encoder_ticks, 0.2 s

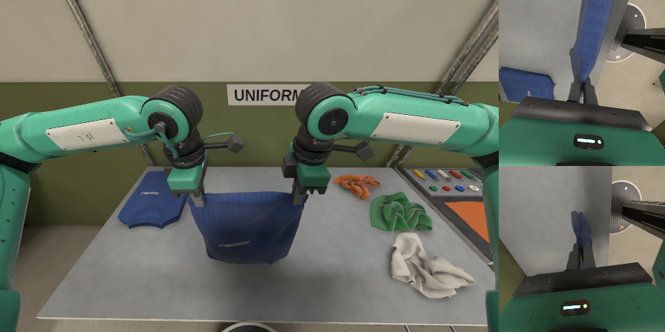R joints 104 38 -80 128 111 -97 1, 393 -117 1190, -1 1 -100, -100 -3 1, 7. L joints 100 37 -75 129 -71 101 6, 389 111 1189, 0 1 -100, -100 -3 0, 7. Torso joints 700. Base. Head 0 40. Camera 139 -6 1501, 77 0 -64, 0 -100 0
3233,2480,1140,3503,3308,943,2055,7,3184,2473,1192,3516,1242,3198,2115,7,700,0,0,2048,2048,2502

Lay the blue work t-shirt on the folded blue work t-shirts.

3233,2474,1139,3499,3308,942,2058,5,3183,2479,1193,3516,1242,3198,2110,4,700,5,30,2048,2048,2502
